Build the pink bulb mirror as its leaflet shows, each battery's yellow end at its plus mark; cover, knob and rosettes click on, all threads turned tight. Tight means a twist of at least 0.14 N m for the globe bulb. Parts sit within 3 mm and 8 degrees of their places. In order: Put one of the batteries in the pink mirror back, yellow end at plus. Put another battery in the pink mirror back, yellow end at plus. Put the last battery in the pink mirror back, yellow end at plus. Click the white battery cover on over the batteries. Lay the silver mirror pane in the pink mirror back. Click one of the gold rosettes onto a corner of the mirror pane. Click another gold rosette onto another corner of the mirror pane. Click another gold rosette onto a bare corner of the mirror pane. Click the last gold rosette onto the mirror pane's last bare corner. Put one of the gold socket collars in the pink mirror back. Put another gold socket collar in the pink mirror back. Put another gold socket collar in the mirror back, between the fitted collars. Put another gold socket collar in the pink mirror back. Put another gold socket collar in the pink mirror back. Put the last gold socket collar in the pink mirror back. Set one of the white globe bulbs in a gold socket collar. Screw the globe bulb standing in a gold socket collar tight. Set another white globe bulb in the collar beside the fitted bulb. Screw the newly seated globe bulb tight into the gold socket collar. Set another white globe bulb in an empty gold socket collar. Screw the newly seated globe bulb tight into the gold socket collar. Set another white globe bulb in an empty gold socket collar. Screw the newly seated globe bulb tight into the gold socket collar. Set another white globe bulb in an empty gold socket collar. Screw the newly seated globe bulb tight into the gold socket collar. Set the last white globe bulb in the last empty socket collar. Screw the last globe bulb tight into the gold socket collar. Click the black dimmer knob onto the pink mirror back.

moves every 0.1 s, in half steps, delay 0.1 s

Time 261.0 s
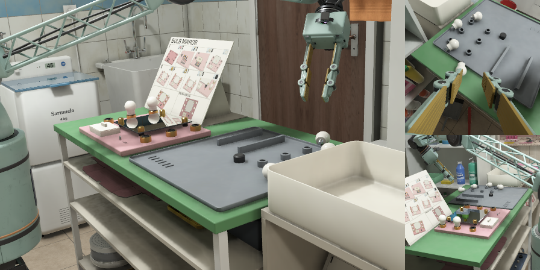C516 R579578600472579445411500545048e487501627

R499566451
R490558459
R491536473
R495518487
R499508496502498498500
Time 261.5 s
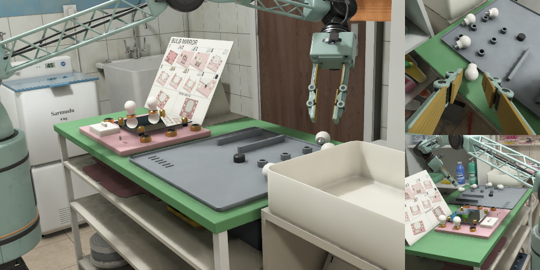C516 R581592590475578443408500540048e488502623

hold
hold
hold
R497508494
R496518489502500500500
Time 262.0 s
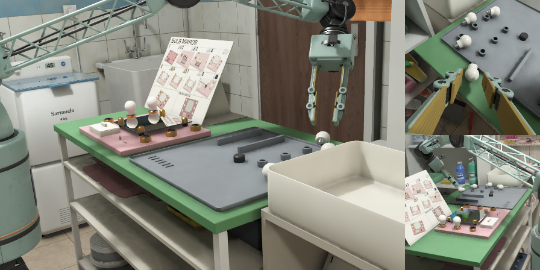C516 R581593589476578443408500539048e487500623

R492530481
R489534476
R491532475
R492526479
R495518487
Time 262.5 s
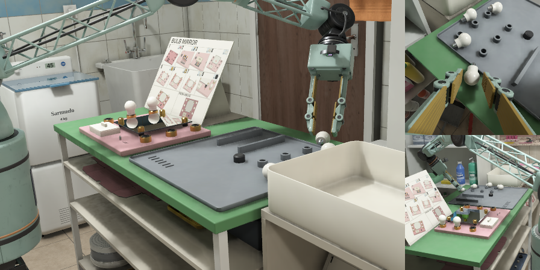C516 R579600584476579443408500539048e487499620

R497508493
R500502498
hold
hold
R500500500500500500483
hold
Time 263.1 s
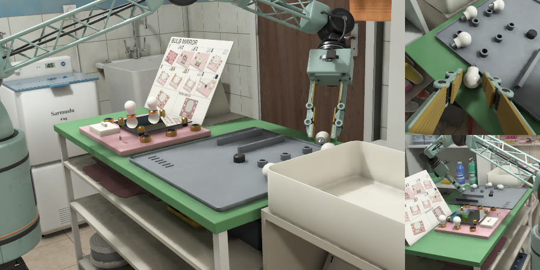C516 R578602582476579443408500539048e487498619

hold
hold
hold
hold
R500500500500500500490
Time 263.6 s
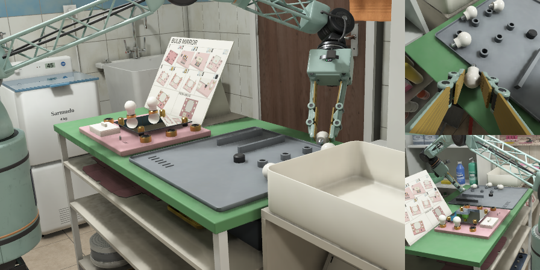C516 R578602582476579443408500539037e487498619

hold
hold
R500482500
R498462500
R493438503505498503500
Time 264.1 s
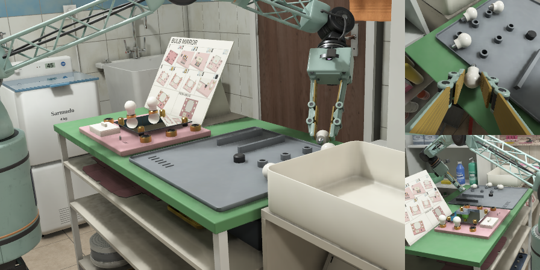C516 R578600582476579443408500539037e487498619

R481432508510492508500
R451446522521482522500
R423468533534472536500
R408488540543468543500
R404494543547468544500
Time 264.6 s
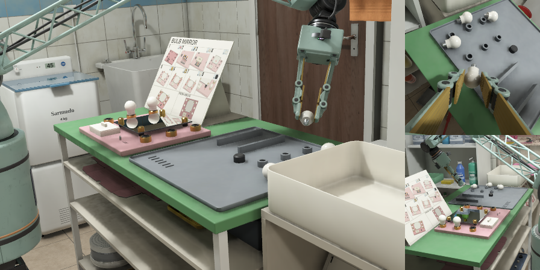C516 R566588588471583452404479520037e480482617

R404496543549468541500
R404496543552468539500
R402496543556468536500
R402496543558470536500
R401496544559470531500
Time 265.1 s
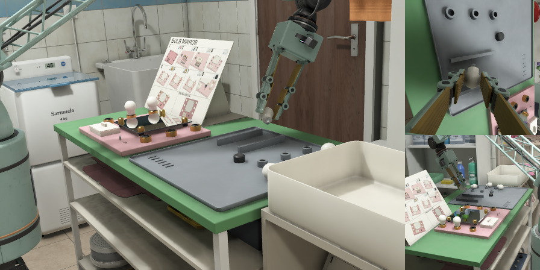C516 R541587599456587477417451473037e472466612

R401496544561470529500
R401496544562472525500
R401496546563474522500
R401496546565478520500
R402494543567480518500
